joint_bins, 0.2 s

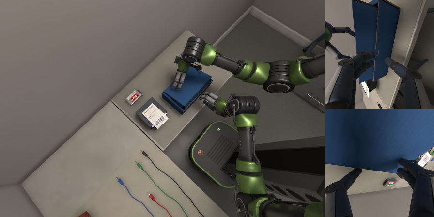R joints -24 17 85 -14 -89 -95, 560 24 90, -3 46 -89, -51 75 41, 81, tips 0 -50 146, 12 50 146, -12 48 146. L joints -49 -18 118 -9 -91 46, 388 14 87, 79 -4 -61, -61 3 -79, 22, tips 0 20 145, 12 -19 147, -12 -19 146. Torso joints 738. Base. Camera 353 338 847, 21 -19 -96, -75 -66 -3

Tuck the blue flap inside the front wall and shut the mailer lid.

120 128 130 110 123 124 161 128 128 128 128 128 128 128 128 128 132 106 136 115 153 133 3 128 125 127 128 130 127 128 130 127 128 128 128 128
